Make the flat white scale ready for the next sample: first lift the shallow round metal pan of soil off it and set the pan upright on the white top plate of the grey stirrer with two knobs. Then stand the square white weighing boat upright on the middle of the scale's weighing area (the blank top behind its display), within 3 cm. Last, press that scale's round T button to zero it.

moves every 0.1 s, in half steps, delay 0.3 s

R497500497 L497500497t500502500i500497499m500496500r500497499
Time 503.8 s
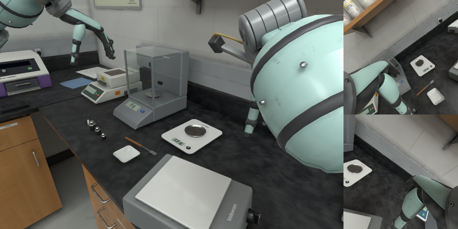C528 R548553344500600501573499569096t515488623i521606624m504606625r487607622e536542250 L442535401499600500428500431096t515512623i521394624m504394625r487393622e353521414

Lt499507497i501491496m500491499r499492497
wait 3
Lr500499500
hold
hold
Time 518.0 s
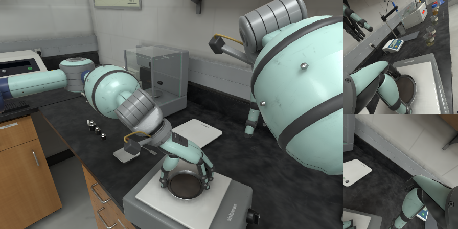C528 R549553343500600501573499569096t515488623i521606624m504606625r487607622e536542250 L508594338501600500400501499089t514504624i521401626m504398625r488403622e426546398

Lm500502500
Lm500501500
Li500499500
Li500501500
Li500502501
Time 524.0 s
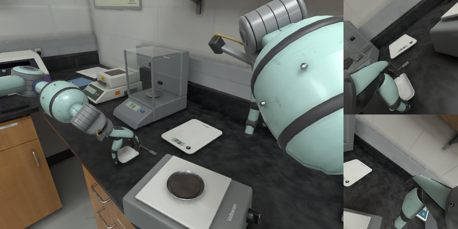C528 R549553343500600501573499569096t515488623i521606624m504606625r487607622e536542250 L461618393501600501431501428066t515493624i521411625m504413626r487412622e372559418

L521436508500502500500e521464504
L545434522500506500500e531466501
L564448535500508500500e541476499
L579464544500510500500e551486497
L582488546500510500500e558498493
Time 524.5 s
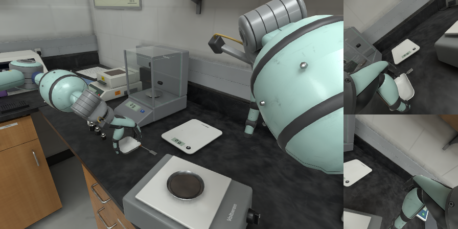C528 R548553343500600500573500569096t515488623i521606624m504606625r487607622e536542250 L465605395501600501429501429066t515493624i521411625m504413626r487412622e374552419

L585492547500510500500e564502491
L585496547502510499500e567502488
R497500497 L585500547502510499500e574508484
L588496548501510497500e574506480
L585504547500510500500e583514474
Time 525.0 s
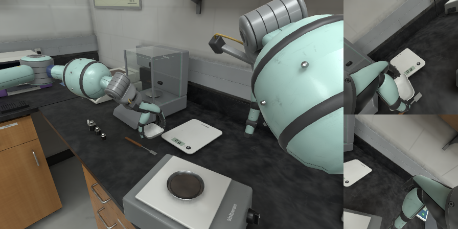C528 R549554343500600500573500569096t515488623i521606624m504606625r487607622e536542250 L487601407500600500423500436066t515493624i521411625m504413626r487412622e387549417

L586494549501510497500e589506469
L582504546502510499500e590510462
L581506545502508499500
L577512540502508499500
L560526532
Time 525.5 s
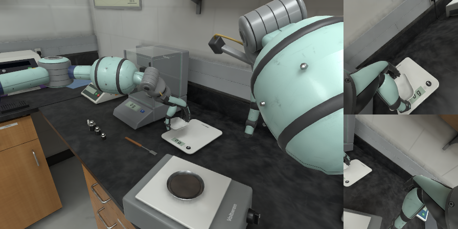C528 R549554343500600500573499569096t515488623i521606624m504606625r487607622e536542250 L513601422500600500417500444066t515493624i521411625m504413626r487412622e405549412

L538538520
L518540510
L503532501
L495518498
L494506496
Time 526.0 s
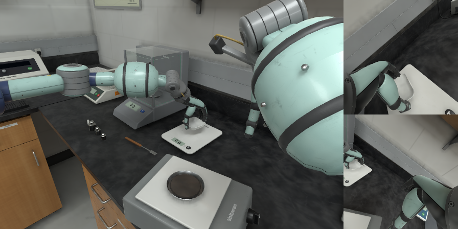C528 R549554343500600501573499569096t515488623i521606624m504606625r487607622e536542250 L526608429500600500415500447066t515493624i521411625m504413626r487412622e421553402

hold
hold
hold
hold
L494498496
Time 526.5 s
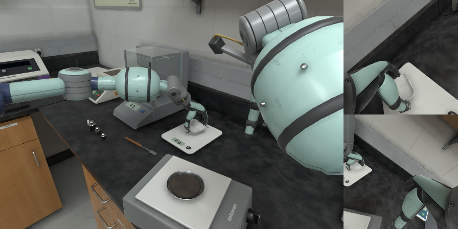C528 R549554343500600501573499569096t515488623i521606624m504606625r487607622e536542250 L526611429501600500416501446066t515493624i521411625m504413626r487412622e421555402

hold
L494498496500502500500
hold
hold
hold
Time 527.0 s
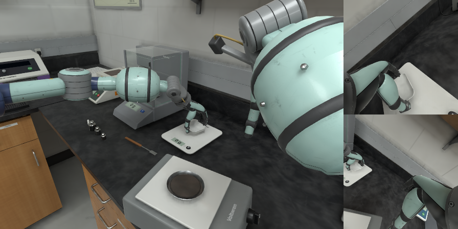C528 R549554343500600501573499569096t515488623i521606624m504606625r487607622e536542250 L526611429501600500415501447066t515493624i521411625m504413626r487412622e421555402

L495502494
L495506494
L495510494
L495510494501498497500
L495508494
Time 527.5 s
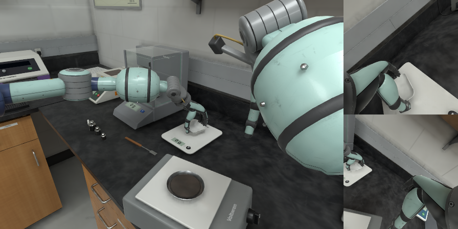C528 R549553343500600501573499569096t515488623i521606624m504606625r487607622e536542250 L526612429501600500415501447066t515493624i521411625m504413626r487412622e421555402

L493504494
hold
hold
hold
Lt500497500i500502500m500501500r500501500
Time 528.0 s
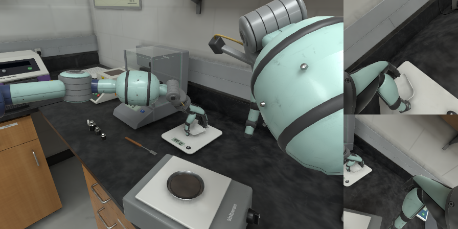C528 R549553343500600501573499569096t515488623i521606624m504606625r487607622e536542250 L526614429502600501416502446066t515493624i521411625m504413626r487412622e421557402

Lt500501500i500500501m500500501r500500501
Li500499500m500499500r500499500
hold
Lt500501500i500499499m500498499r500498499
Li500499500m500498500r500498500
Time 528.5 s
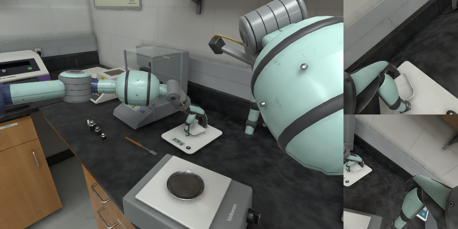C528 R549554343500600501573499569096t515488623i521606624m504606625r487607622e536542250 L526614429502600501416502446068t515494624i521410626m504412626r487411622e421557402

Lt500506500i500495500m500495500r500495500
Lt500511500i500492500m500492500r500492500
Lt500514499i500492500m500491500r500492500
Lt500507500i500496500
Lt500501500
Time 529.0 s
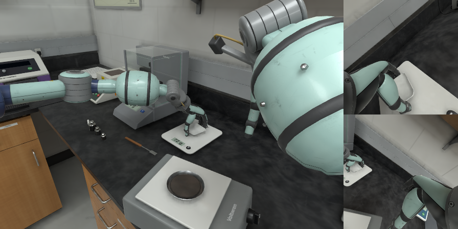C528 R549554343500600501573499569096t515488623i521606624m504606625r487607622e536542250 L526614429502600501416502446079t515500624i521405625m504407626r487406622e421557402

hold
hold
hold
L494486496t500503500i500497500m500497500r500496500
L493474494t500504500i500496500m500495500r500495500
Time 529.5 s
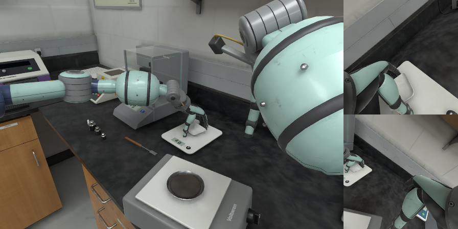C528 R549554343500600501573499569096t515488623i521606624m504606625r487607622e536542250 L526614429502600501416502446090t515506624i521401625m504401626r487401622e421557402

L492454488
L490444478500502500500
L481446458500506500500t500501500e503476503
L472460434501508502500
L467480421501510502500
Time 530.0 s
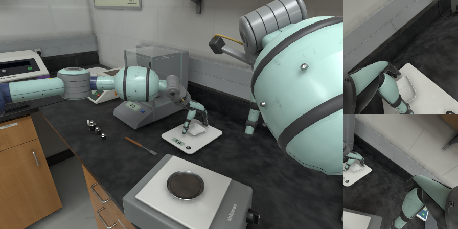C528 R549554343500600501573500569096t515488623i521606624m504606625r487607622e536542250 L526607428502600501415502447096t515509624i521397625m504396626r487396622e419553403

L465496417498512501500
L469504426498510501500
L475506439498508501500
L481506458
L488502473499504503500e510504493
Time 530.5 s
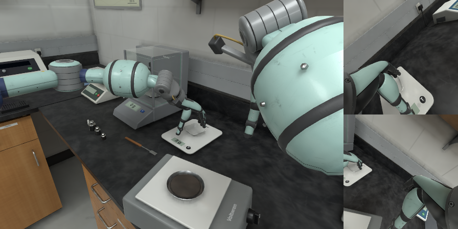C528 R549554343500600501573500569096t515488623i521606624m504606625r487607622e536542250 L518602409502600501411502454096t515510624i521397625m504396626r487396622e411550408

L493498485e514500492
Le516502491
L497500497500500500500
hold
L497500497
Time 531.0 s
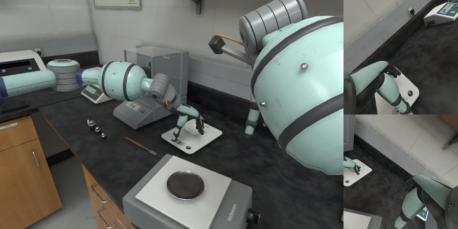C528 R549554343500600501573499569096t515488623i521606624m504606625r487607622e536542250 L516603403501600501410501457096t515510624i521397625m504396626r487396622e410550409

hold
hold
hold
L496498495
hold
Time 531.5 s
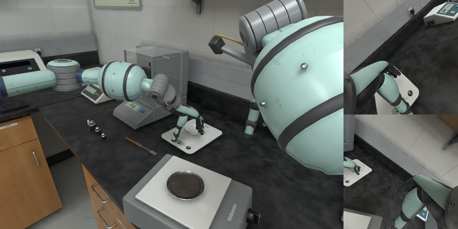C528 R549554343500600501573499569096t515488623i521606624m504606625r487607622e536542250 L516603403501600501410501457096t515510624i521397625m504396626r487396622e410550409

hold
hold
Lt505497501i500497499
Lt533477501i501486494m500491499r500497499
Lt556447488i503472484m500475494r499486496
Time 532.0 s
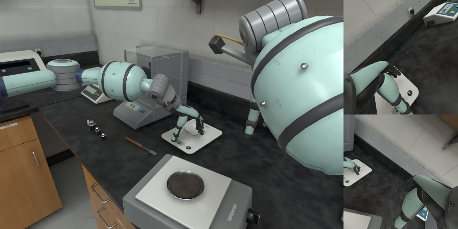C528 R549554343500600501573499569096t515488623i521606624m504606625r487607622e536542250 L516603403501600501410501457096t515510624i521397625m504396626r487396622e410550409

Lt551422468i505467476m500466489r497474488
Lt514415454i504476481m500469484r496468481
Lt485438463m500477483r497479485
Li501494493m501487488r498490492
Lt488491497i500499499m501495495
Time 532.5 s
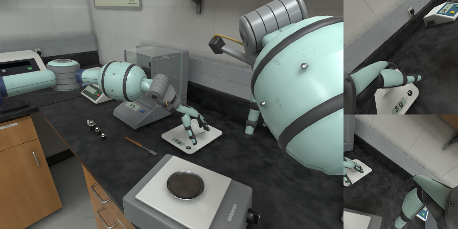C528 R549554343500600501573499569096t515488623i521606624m504606625r487607622e536542250 L516603403501600501410501457052t580430594i525365607m504360615r484369610e410550409

Lt496506506i494520514m500518513r500508506
Lt493521512i491553525m499572519r502548519
Lt483534510i493575517m501600486r506588498
Lt472542500i498563504m502579455r507584460
Lt473535493m503533455r504547451
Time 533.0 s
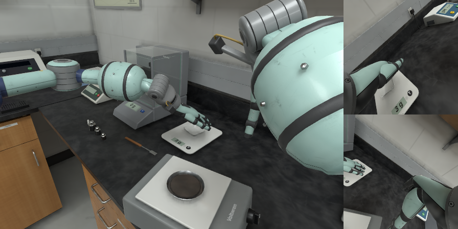C528 R549554343500600501573499569096t515488623i521606624m504606625r487607622e536542250 L516603403501600501410501457000t554413587i518400626m503400625r484392619e410550409

Lt483521494m501506479
Lt491510497i500505498m500501494
Lt495503497i500503499r500500494
L497506497t497502498
L495518498t498502498i500501500
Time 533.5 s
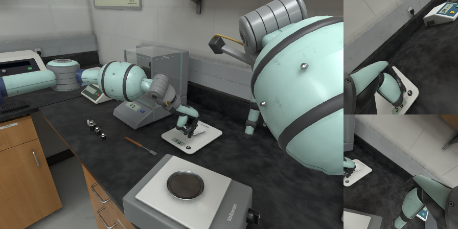C528 R549554343500600501573499569096t515488623i521606624m504606625r487607622e536542250 L516603403501600501410501457000t524454583i517450625m506456575r490460571e410550409

L495530498
L495536498
L495534498
L495526498
L497512497
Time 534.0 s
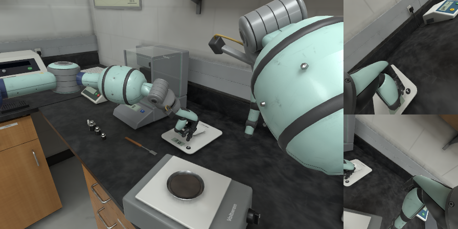C528 R549553343500600501573499569096t515488623i521606624m504606625r487607622e536542250 L515609403501600501410501457000t521456580i517452625m506457575r490460566e410553409

hold
hold
hold
L497500499
L497504499
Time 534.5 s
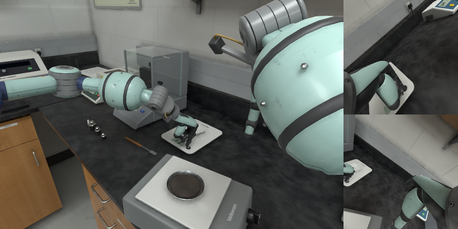C528 R549553343500600501573499569096t515488623i521606624m504606625r487607622e536542250 L515612403501600501410501457000t521456580i517452624m506457575r490460566e409555409

L497508497
L497508497
L497508497
L497506497
L497508497
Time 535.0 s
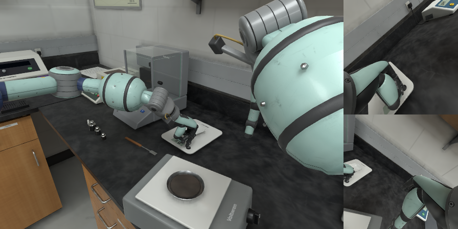C528 R549554343500600501573499569096t515488623i521606624m504606625r487607622e536542250 L515614403501600501410501457000t521456580i517453624m506457575r490460566e409556409

L497510497i500499500
L497498497500500500500
R499500498
hold
hold
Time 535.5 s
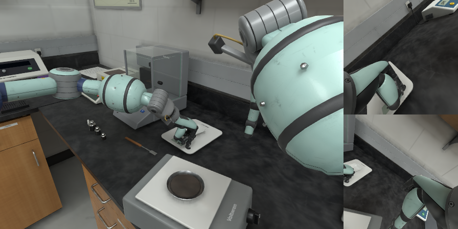C528 R548553343500600501573499569096t515488623i521606624m504606625r487607622e536542250 L515615403501600501410502457000t521456580i518454624m506457575r490460566e409557409

hold
hold
L497486497i499496501
L497472497
L491448495i499497501
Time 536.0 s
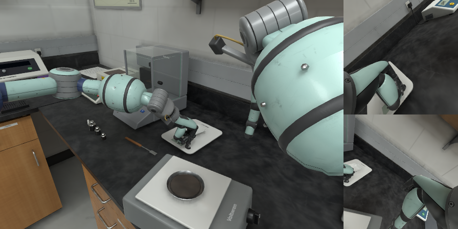C528 R549554343500600501573499569096t515488623i521606624m504606625r487607622e536542250 L515614403501600501410501457000t521457580i518455624m506457575r490460566e409557409

L482430489i500498501
L468424482
L454426477e479468512
L441434472e473466514
L437442467498500501500
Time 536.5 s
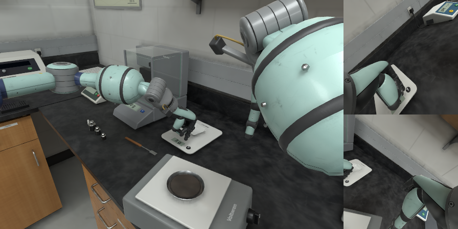C528 R549554343500600501573500569096t515488623i521606624m504606625r487607622e536542250 L511599401501600501410502457000t521456580i518452624m506457575r490460566e406551411

L440456470
L452464476
L465476481
L479486488
L490494492
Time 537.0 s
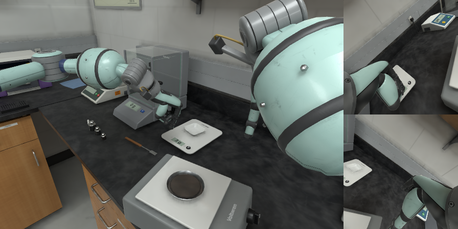C528 R549553343500600501573499569096t515488623i521606624m504606625r487607622e536542250 L498588395502600501410502457000t521456580i518452625m506457575r490460566e396543415

hold
L497498499
L497498499
hold
hold
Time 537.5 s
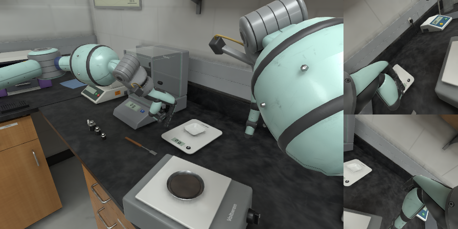C528 R549554343500600501573500569096t515488623i521606624m504606625r487607622e536542250 L495586394501600500410501457000t521456580i518452625m506457575r490460566e394543415

Lt500499502i499497501
Lt499501518i499483504m500499511r500501505
Lt497519538i500466504m499490531r499499524
Lt495542540i502457501m498462546r498473550
Lt496552523i504463497m498441536r498445549
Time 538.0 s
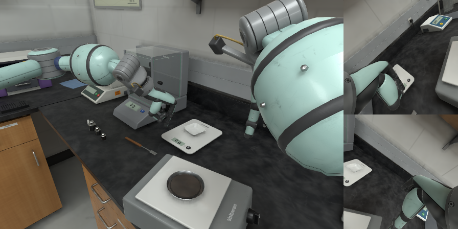C528 R549554343500600501573499569096t515488623i521606624m504606625r487607622e536542250 L495586394501600500410501457000t521456586i517447626m506457578r490460567e394543415

Lt498536505i504473495m499457518r499437526
Lt499518497m500476501r500466505
Lm500490499r500483497
hold
hold
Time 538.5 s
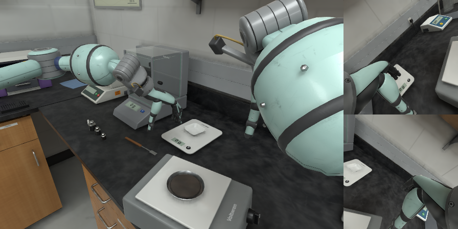C528 R549554343500600501573499569096t515488623i521606624m504606625r487607622e536542250 L495586394501600500410501457096t516509624i521395625m504401626r488400623e394543415

hold
Lr500499500
hold
hold
hold
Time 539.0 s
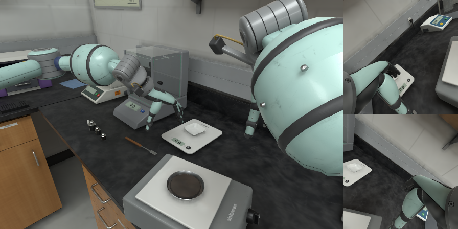C528 R549554343500600501573499569096t515488623i521606624m504606625r487607622e536542250 L495586394501600500410501457096t515512623i521394624m504394625r488393621e394543415

hold
hold
hold
hold
hold
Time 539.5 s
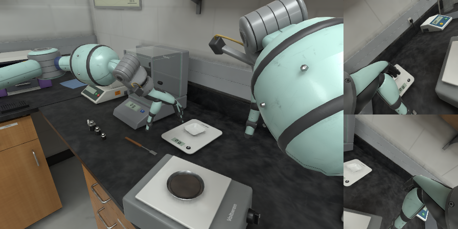C528 R549554343500600501573499569096t515488623i521606624m504606625r487607622e536542250 L495586394501600500410501457096t515512623i521394624m504394625r488393621e394543415

hold
hold
hold
hold
hold
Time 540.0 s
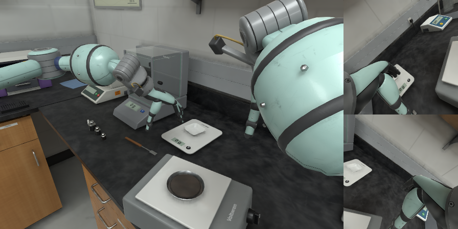C528 R549554343500600501573499569096t515488623i521606624m504606625r487607622e536542250 L495586394501600500410501457096t515512623i521394624m504394625r488393621e394543415

done
